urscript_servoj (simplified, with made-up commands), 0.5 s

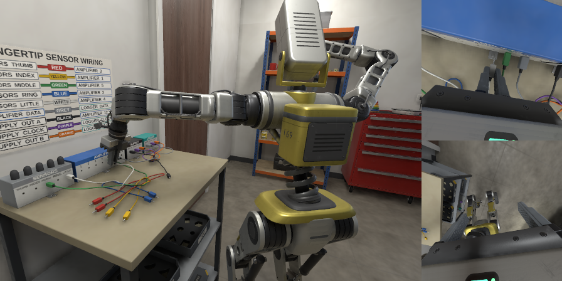R joints 151 47 -108 114 -42 101 -115, 290 -180 352, 0 0 -100, 0 -100 0, 110. L joints 72 106 -88 93 81 -62 48, 289 654 55, 17 26 -95, 84 -55 0, 12. Torso joints 373. Base. Camera -596 425 388, 94 -20 -27, -20 -98 4
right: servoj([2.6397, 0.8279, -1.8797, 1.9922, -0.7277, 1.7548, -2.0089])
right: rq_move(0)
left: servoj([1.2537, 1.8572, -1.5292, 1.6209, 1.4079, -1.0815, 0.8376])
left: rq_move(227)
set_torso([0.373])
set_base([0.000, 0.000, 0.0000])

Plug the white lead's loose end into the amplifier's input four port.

left: servoj([1.2515, 1.8423, -1.5344, 1.5893, 1.4115, -1.0645, 0.8205])
left: rq_move(255)
